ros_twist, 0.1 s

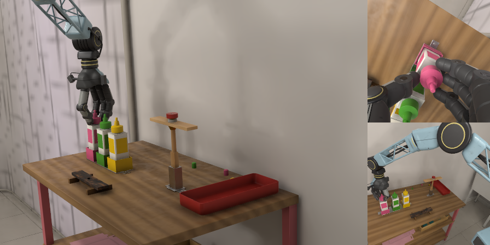R 678 597 157, 1 0 -100, 84 54 1, 37, tips 0 -27 175, 30 20 176, 0 34 179, -30 20 176. Camera 165 -1229 516, 42 88 -21, 90 -44 -5

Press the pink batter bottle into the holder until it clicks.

twist: {linear: {x: 0.000, y: 0.002, z: 0.015}, angular: {x: -0.03, y: 0.04, z: 0.31}}
gripper: {position: 0.041}
thumb: {thumb_x: 0.000, thumb_y: -0.033, thumb_z: 0.000}
index: {index_x: 0.000, index_y: 0.032, index_z: 0.000}
middle: {middle_x: 0.000, middle_y: 0.024, middle_z: -0.005}
ring: {ring_x: 0.000, ring_y: 0.024, ring_z: 0.000}
